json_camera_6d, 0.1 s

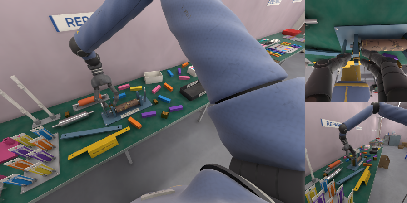R -262 10 701, 25 92 31, 89 -34 29, 27, tips 0 -25 177, 15 24 178, -15 24 178. Base. Camera 1369, 0 -71 -71
{"arm": {"position": [-0.262, 0.010, 0.701], "rotation": [-0.372, -0.200, 0.906, 0.894, -0.339, 0.292], "gripper": 0.027, "thumb": [0.000, -0.025, 0.177], "index": [0.015, 0.024, 0.178], "middle": [-0.015, 0.024, 0.178]}, "base": [0.000, 0.000, 0.000]}

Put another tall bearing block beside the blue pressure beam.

{"arm": {"position": [-0.261, 0.021, 0.713], "rotation": [-0.372, -0.201, 0.906, 0.894, -0.338, 0.292], "gripper": 0.026, "thumb": [0.000, -0.025, 0.177], "index": [0.015, 0.025, 0.178], "middle": [-0.015, 0.023, 0.178]}, "base": [0.000, 0.000, 0.000]}
